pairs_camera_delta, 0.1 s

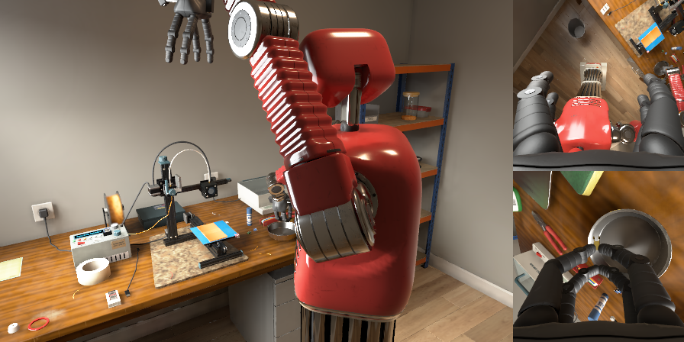R 135 214 1666, 24 69 68, -37 72 -59, 2, tips 18 -11 146, 18 7 145, -18 5 145, -18 -5 145. L -158 -275 865, -10 94 33, 28 -29 92, 126, tips 18 74 147, 18 -74 147, -18 -74 147, -18 74 147. Camera 794, -3 -95 -30

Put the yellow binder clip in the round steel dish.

R: position x=+1 y=+5 z=+2 rotation rx=+0.1 ry=+0.0 rz=-0.1 grip=-2 thumb thumb_x=+0 thumb_y=+27 thumb_z=-16 index index_x=+0 index_y=-36 index_z=-25 middle middle_x=+0 middle_y=-34 middle_z=-26 ring ring_x=+0 ring_y=+34 ring_z=-26 | L: position x=+0 y=+0 z=+0
